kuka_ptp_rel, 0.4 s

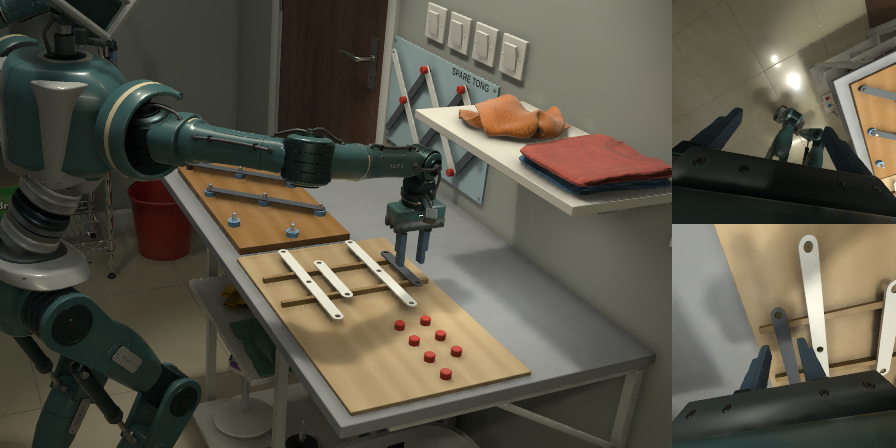R joints 105 76 -119 74 98 -77 111, 432 -563 60, 0 0 -100, -91 42 1, 37. L joints 122 81 -95 120 -72 110 -113, 331 358 253, 0 0 -100, 42 -91 0, 110. Torso joints 322. Base. Camera -916 -1443 862, 71 57 -42, 65 -76 7

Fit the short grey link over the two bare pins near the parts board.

R: PTP_REL {A1 -0.15, A2 0.03, A3 -0.06, A4 -0.15, A5 0.06, A6 0.19, A7 -0.20}
